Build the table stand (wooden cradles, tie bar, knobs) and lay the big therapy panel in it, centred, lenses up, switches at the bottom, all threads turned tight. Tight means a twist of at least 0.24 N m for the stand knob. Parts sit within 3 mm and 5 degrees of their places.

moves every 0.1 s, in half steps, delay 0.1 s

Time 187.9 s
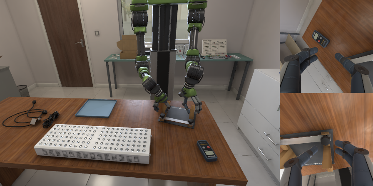C527 R534651481511598516408503540044t500469645i512530646m488530646e501595566 L573625438514590459443541571044t500531645i512470646m488469646e596580532

R492476497477500505500 L528474542523442547500
R492478499476500503500 L537486557524446543500
R492480499476500503500 L538508569525456533500
R492480499476498503500 L537524573522466523500
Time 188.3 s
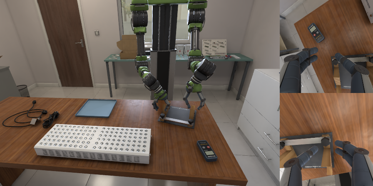C527 R532647480508600503408506539044t500469645i512530646m488530646e500597572 L577621445501596472416516551044t500531645i512470646m488469646e603583536

R492482499478498503500 L528544569518476514500
R492482499480498503500 L523556559513484506500
R492486499482500503500 L514574540508490503500
R494486499484500502500 L507584523
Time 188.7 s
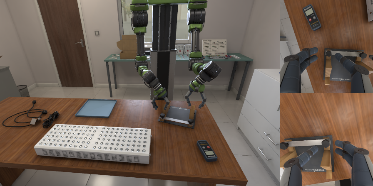C527 R531645480507600493408509537044t500469645i512530646m488530646e499597576 L581626454496598481409505541044t500531645i512470646m488469646e605587543

R494488499486500502500 L503584510
R496490499490500501500 L501572504
L500546502
R498496500
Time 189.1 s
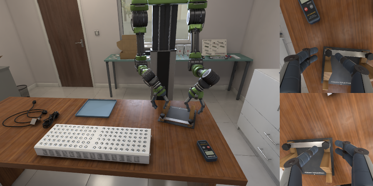C527 R530643479506599485408511537044t500469645i512530646m488530646e499597579 L582639457497598483408503539044t500531645i512470646m488469646e606589546

hold
hold
hold
hold
hold
